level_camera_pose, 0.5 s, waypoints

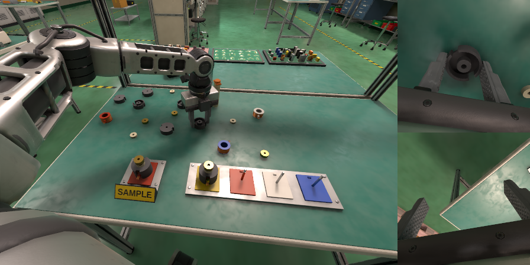R 469 119 -60, -1 100 0, -82 -1 58, 110. L 3 382 443, 0 100 0, 92 0 39, 48. Base. Head 24 45. Camera 401, 0 70 71, 100 0 0
R617530235499600500418499558110 L501596361500600500592500539048 B500500500 E500500

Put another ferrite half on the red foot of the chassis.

R617530235499600501418499557110 L508583346499600500600501506045 E499500
